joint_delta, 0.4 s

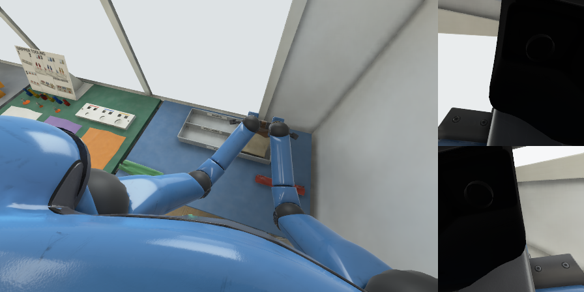R joints -15 19 84 -12 -59 -73, 698 -97 202, 72 0 -70, 70 0 72, 6. L joints -23 23 77 -19 -59 -63, 697 19 202, 72 0 -70, -70 0 -72, 7. Torso joints 808. Base. Camera 96 20 897, 49 15 -86, 29 -96 0

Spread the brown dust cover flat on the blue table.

R492470579500450496496 L490471579503446491499 B500500500
